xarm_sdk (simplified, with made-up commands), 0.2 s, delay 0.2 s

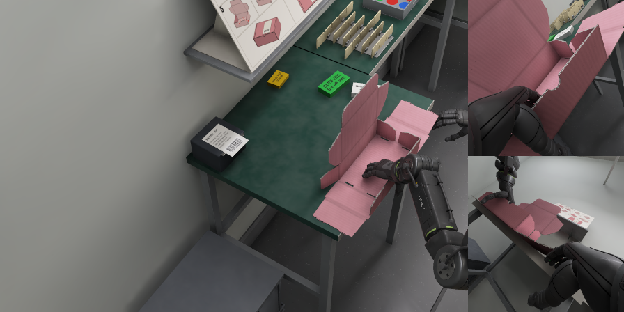R 393 -234 771, 66 38 -65, 58 31 76, 61, tips 13 5 105, 17 78 106, 3 79 106, -11 80 102, -23 82 89. L 440 60 812, 4 -1 -100, -95 31 -4, 81, tips 13 7 103, 18 -89 104, 3 -90 105, -10 -90 102, -24 -88 86. Base. Camera 70 1132 2234, 42 -50 -76, -82 -57 -8
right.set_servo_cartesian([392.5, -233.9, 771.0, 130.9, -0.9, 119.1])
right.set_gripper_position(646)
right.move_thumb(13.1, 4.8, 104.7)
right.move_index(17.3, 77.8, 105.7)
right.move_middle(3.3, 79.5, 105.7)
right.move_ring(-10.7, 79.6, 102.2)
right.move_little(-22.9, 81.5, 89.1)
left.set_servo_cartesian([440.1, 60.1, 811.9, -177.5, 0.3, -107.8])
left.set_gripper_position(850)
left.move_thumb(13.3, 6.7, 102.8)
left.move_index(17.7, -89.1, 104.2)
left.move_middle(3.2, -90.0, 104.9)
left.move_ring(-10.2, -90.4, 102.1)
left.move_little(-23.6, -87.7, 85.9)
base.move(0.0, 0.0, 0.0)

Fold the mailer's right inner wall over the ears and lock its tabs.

right.set_servo_cartesian([418.7, -228.0, 832.3, 128.2, -0.8, 130.0])
right.set_gripper_position(367)
right.move_thumb(13.0, 17.7, 104.1)
right.move_index(17.2, 66.3, 105.1)
right.move_middle(3.2, 65.7, 105.2)
right.move_ring(-10.7, 64.0, 102.3)
right.move_little(-23.1, 68.2, 91.8)
left.set_servo_cartesian([437.2, 61.1, 802.9, -180.0, 0.0, -107.8])
left.set_gripper_position(726)
left.move_thumb(13.0, 6.6, 102.9)
left.move_index(17.7, -89.1, 104.6)
left.move_middle(3.6, -73.0, 107.2)
left.move_ring(-10.2, -90.3, 102.2)
left.move_little(-23.2, -87.5, 85.6)
base.move(-0.1, 0.0, 0.0)
